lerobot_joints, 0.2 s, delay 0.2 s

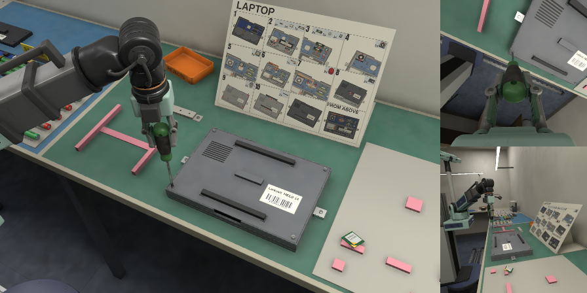R joints 52 108 63 63 0 -108 100, 394 -436 201, 0 0 -100, 47 -88 0, 31. Torso joints 577. Base. Camera -59 -847 820, 58 35 -74, 46 -88 -6
{"j1.pos": 51.7, "j2.pos": 108.5, "j3.pos": 62.5, "j4.pos": 62.5, "j5.pos": -0.1, "j6.pos": -108.4, "j7.pos": 100.5, "grip.pos": 32, "t1.pos": 576.6, "forward.pos": 0.0, "left.pos": 0.0, "turn_left.pos": 0.0}

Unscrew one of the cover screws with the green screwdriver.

{"j1.pos": 51.3, "j2.pos": 108.3, "j3.pos": 62.5, "j4.pos": 62.5, "j5.pos": 0.0, "j6.pos": -108.2, "j7.pos": 33.0, "grip.pos": 23, "t1.pos": 576.4, "forward.pos": 0.0, "left.pos": -0.2, "turn_left.pos": 0.0}
